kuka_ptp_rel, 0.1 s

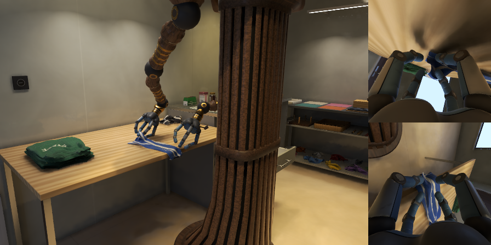R joints -80 -36 30 113 54 -48 -10, 320 35 844, 0 72 -69, 71 49 51, 49, tips 0 -34 179, 35 0 179, 0 34 179, -34 0 179. L joints -11 60 -111 38 62 -94 133, 667 82 844, 0 72 -69, -34 -65 -68, 49, tips 0 34 179, 35 0 179, 0 -34 179, -35 0 179. Torso joints 549. Base. Camera -752 1102 1319, 68 -70 -22, -71 -70 0

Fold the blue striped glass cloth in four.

R: PTP_REL {A1 0.13, A2 -0.32, A3 0.02, A4 0.33, A5 0.17, A6 -0.08, A7 -0.05}
R: GRIP(49.5)
R: SET_thumb({thumb_x 0.0, thumb_y -0.9, thumb_z 0.0})
R: SET_index({index_x 1.6, index_y 0.0, index_z 0.0})
L: PTP_REL {A1 -0.26, A2 0.06, A3 0.17, A4 -0.13, A5 0.05, A6 -0.15, A7 -0.01}
L: GRIP(50.0)
L: SET_thumb({thumb_x 0.0, thumb_y 0.9, thumb_z 0.0})
L: SET_index({index_x 1.6, index_y 0.0, index_z 0.0})
L: SET_ring({ring_x -1.6, ring_y 0.0, ring_z 0.0})
